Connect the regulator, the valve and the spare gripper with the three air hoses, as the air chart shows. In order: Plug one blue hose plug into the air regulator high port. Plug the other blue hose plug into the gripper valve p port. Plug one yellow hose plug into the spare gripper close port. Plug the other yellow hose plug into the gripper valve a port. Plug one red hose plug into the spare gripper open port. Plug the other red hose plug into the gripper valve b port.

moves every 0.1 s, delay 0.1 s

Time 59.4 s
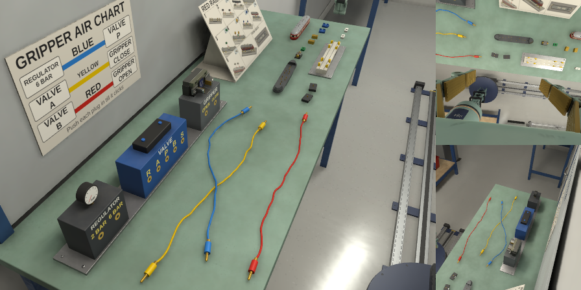C540 R606608554500600500543500590176e655448478

hold
B500501503
B500502510
B500504521
B500505532
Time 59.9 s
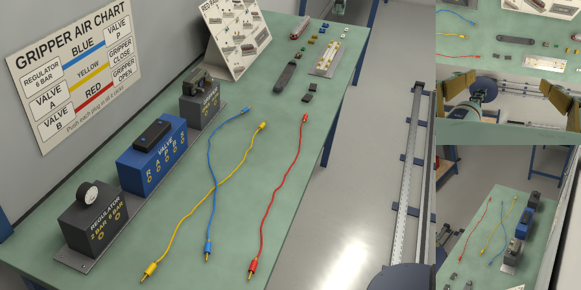C540 R601608551500600500540500592176e653448476

B500507542
B501510551
B501512559
B501513567
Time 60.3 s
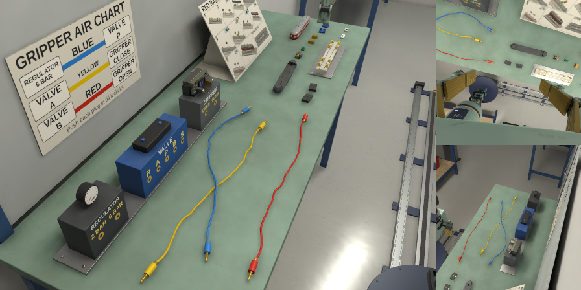C540 R580608531500600500527500596176e642448465

B502513572
B504514576
B505515579
B505515582
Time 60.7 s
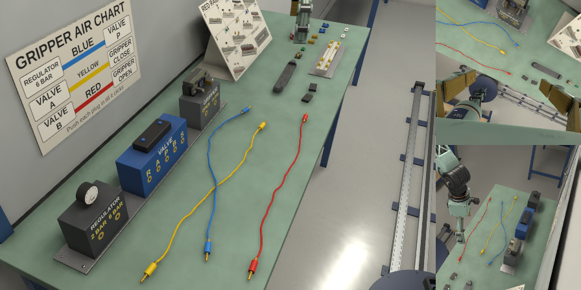C540 R554608496501600500505500600176e628448445

B506515582
B507514580
B507513577
B508512573
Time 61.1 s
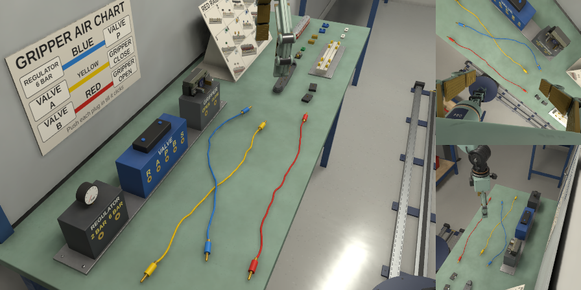C540 R533608454501600501481499598176e617448421

B508510567
B507509560
B506507552
B506505543
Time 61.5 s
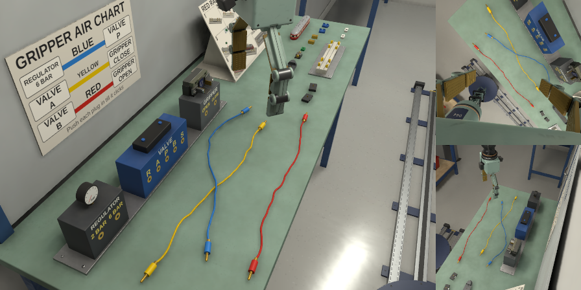C540 R523608419501600501463499593176e612448403

B505504534
B503503524
B501502513
hold
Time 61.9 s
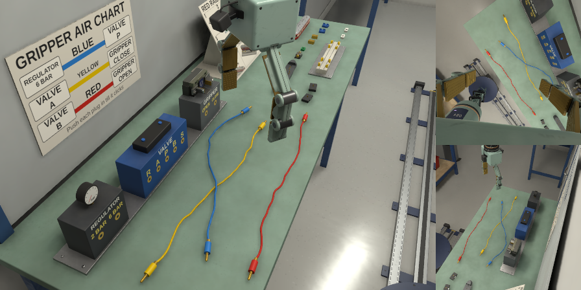C540 R521608405500600501456499590176e611448395

hold
hold
hold
hold
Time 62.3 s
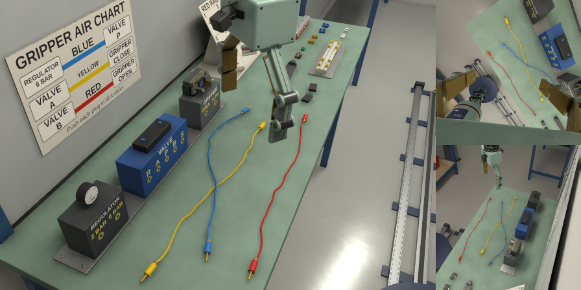C540 R521608405500600500456500590176e611448396

R498504498500497500460
R496510496500493500460
R492519493500487500460
R489527490500483500460
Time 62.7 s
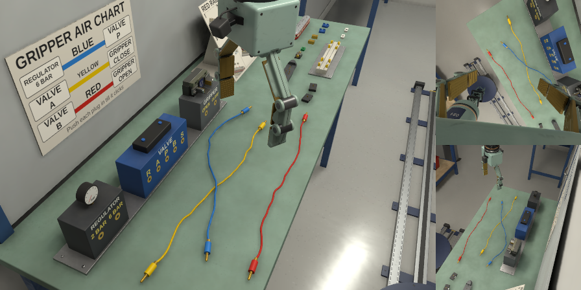C540 R519612404500600500447500585156e607450395

R485536486500481500460
R482543482500481501460
R481548481500481501460
R481549481500481501460
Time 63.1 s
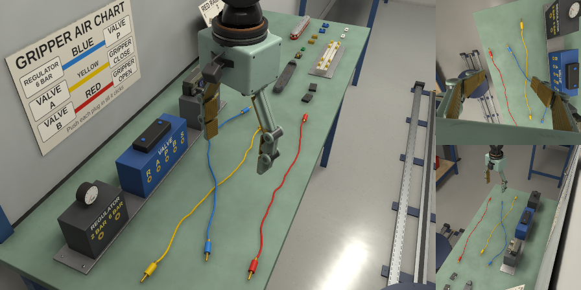C540 R512630397501600501425501567136e592459392

R481549481499481501460
R481548481499481502500
R481547482499481503460
R484545483499481502460
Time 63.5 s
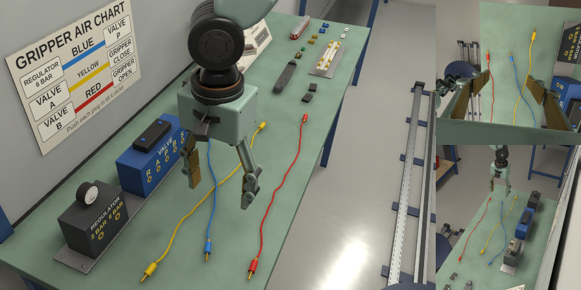C540 R504651389502600501410501543097e575472388

R487543487499481502460
R490541490499481502460
R494534494499483502461
R497526497499487502500
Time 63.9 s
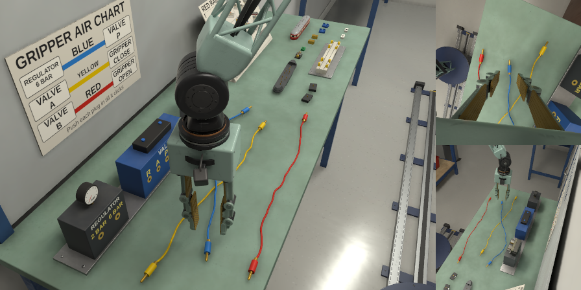C540 R499668384502600500401502516040e563484385

R499515499500492502500
R500508499500496502500
hold
hold
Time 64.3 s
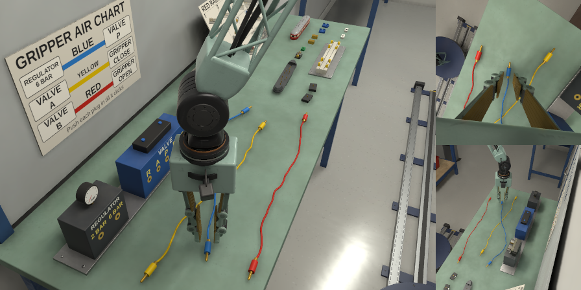C540 R499672384500600500400500508030e560487385

hold
hold
R499505501
R500510501500499500500
R500515501
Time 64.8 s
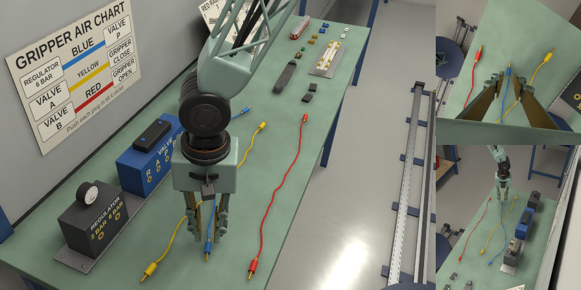C540 R499674384500600500400500508030e559488385

R500515501
R500513500
R500510500
R500506500
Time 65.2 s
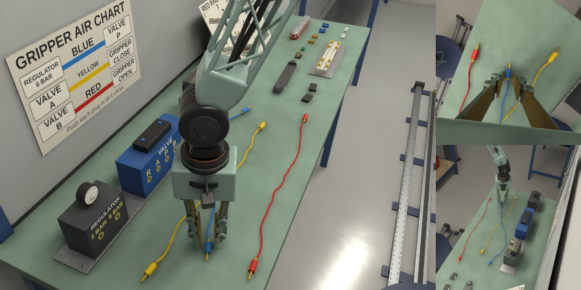C540 R499679384500600500400500507030e556492385

R500504500
R500502500
hold
hold
